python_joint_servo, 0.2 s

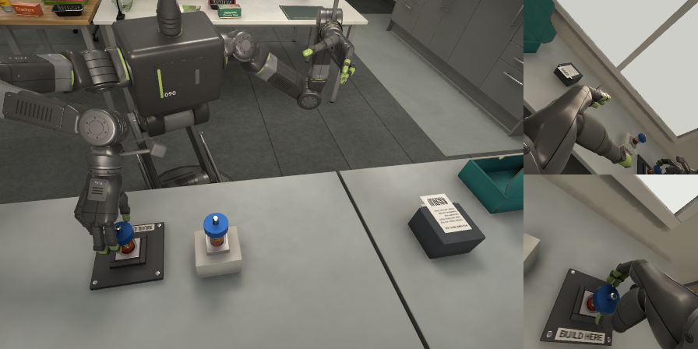R joints 140 54 -124 116 -109 80 -87, 527 -295 99, 0 0 -100, 84 -55 0, 61, tips 15 9 125, 24 85 126, 6 85 126, -10 40 66, -21 39 60. L joints 39 48 38 131 88 -87 92, 410 296 313, 36 -92 -16, -92 -38 8, 96, tips 15 12 123, 21 -106 124, 4 -106 125, -13 -107 122, -28 -104 102. Torso joints 156. Camera 961 -249 668, -57 39 -72, 50 86 7
right.servo_j([2.449, 0.943, -2.167, 2.020, -1.898, 1.392, -1.511])
right.gripper.move(0.061)
right.move_thumb(0.015, 0.009, 0.125)
right.move_index(0.024, 0.085, 0.126)
right.move_middle(0.006, 0.085, 0.126)
right.move_ring(-0.010, 0.040, 0.066)
right.move_little(-0.021, 0.039, 0.060)
left.servo_j([0.689, 0.842, 0.659, 2.289, 1.533, -1.514, 1.608])
left.gripper.move(0.096)
left.move_thumb(0.015, 0.012, 0.123)
left.move_index(0.021, -0.106, 0.124)
left.move_middle(0.004, -0.106, 0.125)
left.move_ring(-0.013, -0.107, 0.122)
left.move_little(-0.028, -0.104, 0.102)
torso.move(0.156)

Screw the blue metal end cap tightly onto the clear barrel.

right.servo_j([2.449, 0.944, -2.167, 2.019, -1.897, 1.394, -1.505])
right.gripper.move(0.059)
right.move_thumb(0.015, 0.011, 0.125)
right.move_index(0.024, 0.083, 0.126)
right.move_middle(0.006, 0.083, 0.126)
right.move_little(-0.020, 0.039, 0.059)
left.servo_j([0.689, 0.842, 0.660, 2.289, 1.533, -1.514, 1.609])
